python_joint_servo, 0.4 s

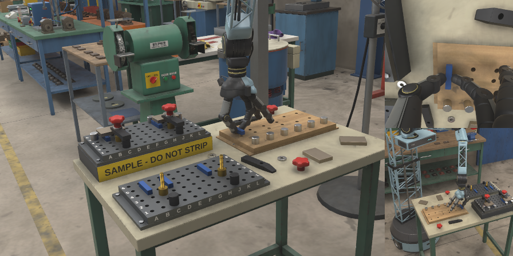R joints -24 77 -31 90 66 33 65, 740 17 51, 1 0 -100, -36 -93 0, 9, tips 0 -18 175, 30 111 168, 0 14 177, -30 115 165. Torso joints 841. Camera -29 1169 570, 60 -72 -35, -78 -63 -6
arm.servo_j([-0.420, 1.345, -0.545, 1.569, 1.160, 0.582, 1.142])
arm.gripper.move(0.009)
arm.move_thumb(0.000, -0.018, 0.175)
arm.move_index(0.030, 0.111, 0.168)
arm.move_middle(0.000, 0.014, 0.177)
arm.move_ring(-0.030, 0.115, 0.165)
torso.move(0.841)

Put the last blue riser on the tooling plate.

arm.servo_j([-0.478, 1.287, -0.566, 1.636, 1.164, 0.593, 1.159])
arm.gripper.move(0.000)
arm.move_thumb(0.000, -0.007, 0.171)
arm.move_index(0.030, 0.100, 0.174)
arm.move_middle(0.000, 0.000, 0.171)
arm.move_ring(-0.030, 0.105, 0.172)
